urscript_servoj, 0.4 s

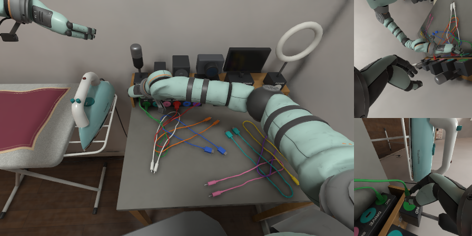R joints 64 37 -63 84 48 -47 -1, 629 -59 125, 62 -20 -76, 31 95 1, 1, tips 15 29 105, 15 47 106, 6 38 52. L joints 84 32 -32 47 147 -100 -101, 637 47 380, 53 -66 -53, 78 63 0, 20, tips 13 -23 105, 18 -55 105, 4 -56 105. Torso joints 266. Base. Head -19 46. Camera 122 -26 606, 57 -22 -79, -32 -95 3
servoj([1.1238, 0.6420, -1.1026, 1.4733, 0.8440, -0.8254, -0.0103]) # right
rq_move(252) # right
set_thumb([0.015, 0.029, 0.105]) # right
set_index([0.015, 0.047, 0.106]) # right
set_middle([0.006, 0.038, 0.052]) # right
servoj([1.4623, 0.5570, -0.5553, 0.8134, 2.5665, -1.7487, -1.7645]) # left
rq_move(192) # left
set_thumb([0.013, -0.023, 0.105]) # left
set_index([0.018, -0.055, 0.105]) # left
set_middle([0.004, -0.056, 0.105]) # left
set_torso([0.266])
set_base([0.000, 0.000, 0.0000])
set_head([-0.3319, 0.8113])

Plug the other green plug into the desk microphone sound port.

servoj([1.1552, 0.6505, -1.1283, 1.4271, 0.9355, -0.7671, -0.1003]) # right
rq_move(255) # right
set_thumb([0.017, 0.047, 0.098]) # right
set_index([0.016, 0.029, 0.099]) # right
servoj([1.4626, 0.5565, -0.5553, 0.8122, 2.5666, -1.7491, -1.7649]) # left
rq_move(191) # left
set_index([0.018, -0.056, 0.106]) # left
